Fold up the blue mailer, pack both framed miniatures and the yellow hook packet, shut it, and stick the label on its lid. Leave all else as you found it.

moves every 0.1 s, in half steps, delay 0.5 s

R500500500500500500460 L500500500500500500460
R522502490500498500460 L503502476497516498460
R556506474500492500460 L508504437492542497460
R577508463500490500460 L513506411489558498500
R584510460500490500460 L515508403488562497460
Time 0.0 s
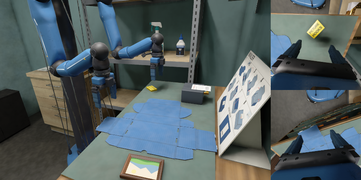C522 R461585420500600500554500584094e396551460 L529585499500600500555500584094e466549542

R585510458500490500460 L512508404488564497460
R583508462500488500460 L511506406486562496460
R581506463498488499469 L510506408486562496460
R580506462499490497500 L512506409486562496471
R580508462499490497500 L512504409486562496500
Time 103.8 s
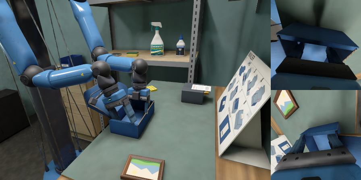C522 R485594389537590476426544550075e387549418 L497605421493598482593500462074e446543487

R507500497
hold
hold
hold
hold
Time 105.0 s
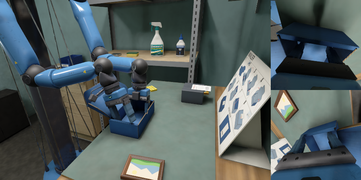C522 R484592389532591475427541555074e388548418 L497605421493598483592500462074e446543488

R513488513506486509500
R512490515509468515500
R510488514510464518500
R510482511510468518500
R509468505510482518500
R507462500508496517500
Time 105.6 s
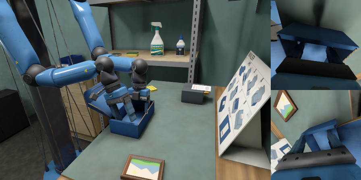C522 R485591390531592476427539556074e390548418 L497605421493598483592500462074e446543488

R507478497504500512500
R504496498503500507500
R504504498
hold
hold
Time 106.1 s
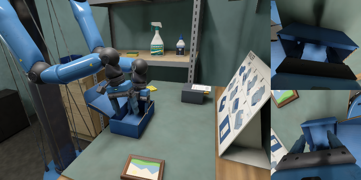C522 R486585394521597492410523537074e399544415 L497605421493598483592500462074e446543488

hold
R521492459505526496520 L499508502500496500500
R532480421512552491500 L501484503500488500500
R528484409516560489500 L501446498499482502500
R514496417515560488500 L503414499498476499500
R505508423513562487500 L503404511498472499500
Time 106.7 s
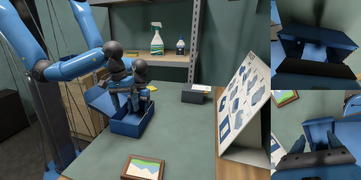C522 R486581394516599494409517538074e402543414 L497605421493598483592500462074e446543488

R505514430512560489500 L509410524500468500500
R509520433514560490500 L530444547500464500500
R513526430515560488500 L547478564500460500500
R513534430515560488500 L551494567501450503500
R512540432514560490500 L545496561501440503500
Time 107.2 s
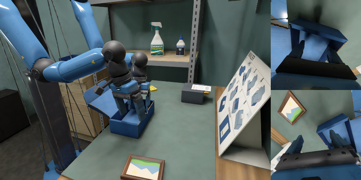C522 R492579376521598497434517574094e407539406 L498595421495598482597500475074e444544489

R510546431512560489500 L538496556500436500500
R508550434512556489500 L536496555501434498500
R504532460507534493500 L536494555501434498500
R500510488 L538496556500436500500
L540496558500436500500
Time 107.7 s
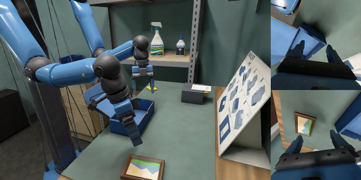C522 R495585356529596495488508599094e408536398 L506581434502598481599500512074e445545494

R501500503500500500500 L536496553500440500500
L520498532500464500500
hold
L500500500
L498500499501500498500
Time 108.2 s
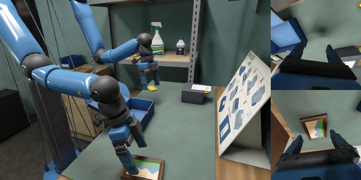C522 R496594343533594492527499596094e411532392 L516580449513598486573500568074e445546499

hold
hold
hold
hold
hold
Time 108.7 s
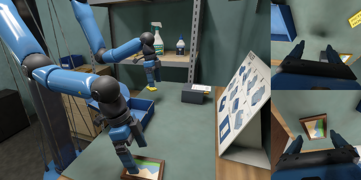C522 R497594343533594492527499596094e411532392 L522580456517598490551500586074e446546500

R496498502
R493496503
hold
hold
hold
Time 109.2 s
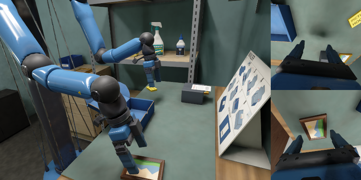C522 R497594343533594492527499596094e411533392 L521580456517598490551500586074e445546500

R512520496
R523538493
R517536496
R507526500
R502524501
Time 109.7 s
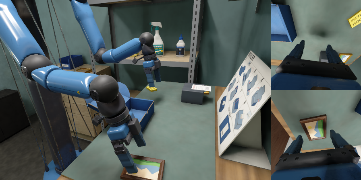C522 R496594344533594492527499596094e410533392 L521580456517598490551500586074e445546500

R500520500
R497512501
hold
hold
R500500500
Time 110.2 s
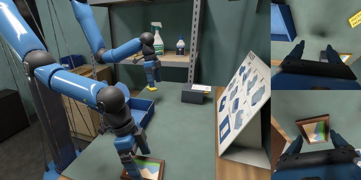C522 R499602343533594492527499596094e414529390 L522580456517598490551500586074e445546500

hold
hold
R500500500500500500495
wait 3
R500498500500500500495
hold
R499494502500500500495
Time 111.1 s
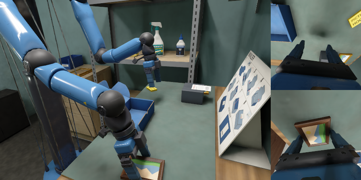C522 R499605343533594492527499596094e415528390 L521580456517598490551500586074e445546500

R499470502500490500504
R499444509498480499500
R497430531500474500500
R493430557500468500500
R491434572500466500500
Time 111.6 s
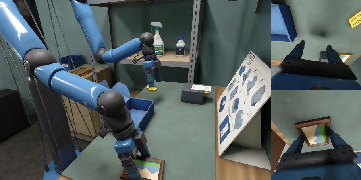C522 R499605343533594492527499596090e415528389 L521580456517598490551500586074e445546500

R491440579502464501500
R492452585502456501500
R491466591500446500500
R489476594500442500500
R489482597502440501500
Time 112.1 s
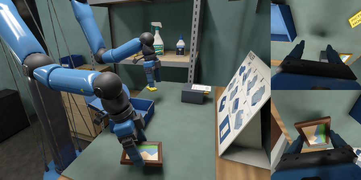C522 R499590349535594498508500600089e411533393 L521580456517598490551500586074e445546500

R490484600502440501500
R490490600502440501500
R489504597500440500500
R489520594500442500500
R489534590502446501500
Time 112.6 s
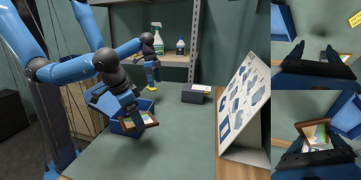C522 R496578373532594512464500593089e407538401 L521580456517598490551500586074e445546500

R493540580502452501500
R496526549500470500500
hold
hold
hold
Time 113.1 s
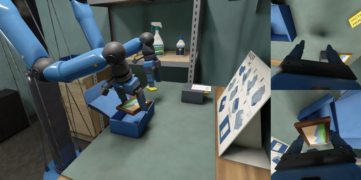C522 R493578400520594528419500559089e407539408 L521580456517598490551500586074e445546500

hold
hold
hold
R499530497499500494500
R500558496496498488500
